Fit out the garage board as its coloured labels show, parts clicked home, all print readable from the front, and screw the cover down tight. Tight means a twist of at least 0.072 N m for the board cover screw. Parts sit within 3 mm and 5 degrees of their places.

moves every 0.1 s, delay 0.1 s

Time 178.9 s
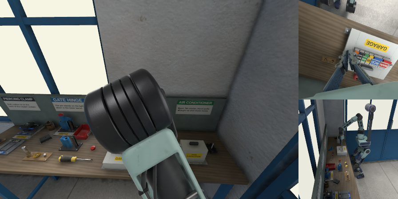C527 R485633359500600500422500437016e495519283

R501500501500459500500
R501500500500457500500
R501500500500457501500
R500500500500456501500
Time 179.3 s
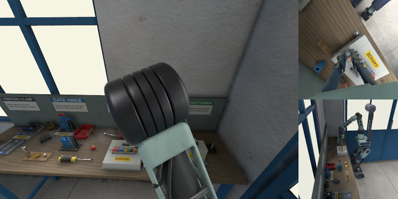C527 R485633359500600500474500403017e501517285

R501500501500456500500
R500501501500457500500
R500506501500463500500
R501510500500471500500
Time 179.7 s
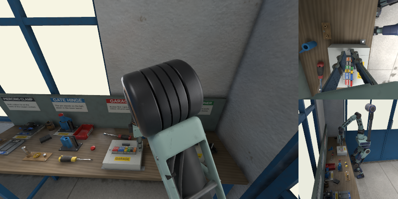C527 R485634359500600500530500405017e504516286

R500508500500483500500
hold
R500500500
R500500500500500500500
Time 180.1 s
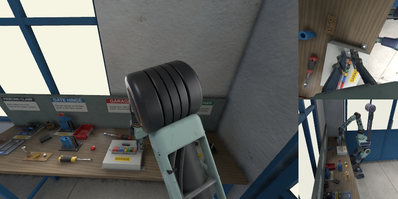C527 R485636359500600500549500413017e505517288

R500500500
hold
R500501499
R500503498500500500483
R499503498
R499502499500496500500
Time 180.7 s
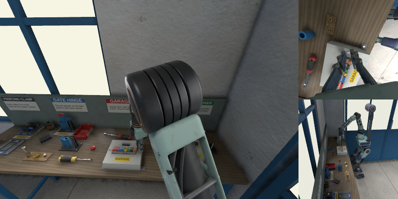C527 R485637359500600500549500413015e505517288

R500501500500477500500
R501500500500456500500
R501500500500445500500
R500500500500444500500
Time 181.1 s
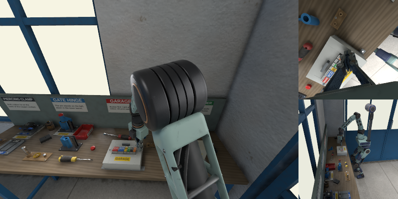C527 R485637358500600500588500452000e508516289

R500500500500444500500
R500500500500444500500
R500500500500444500500
R500500500500445500500
